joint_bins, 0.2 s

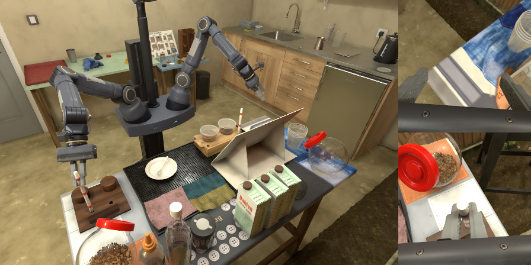R joints 58 39 59 71 109 -46 28, 625 -532 209, 63 -26 -73, -38 -93 0, 11. L joints 40 7 24 107 110 -37 70, 476 471 207, 47 47 -74, 70 -71 0, 104. Torso joints 460. Base. Camera 1276 -491 782, -68 45 -58, 55 84 0

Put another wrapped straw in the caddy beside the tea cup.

127 126 130 124 131 123 124 21 128 128 128 128 128 128 128 242 128 128 128 128
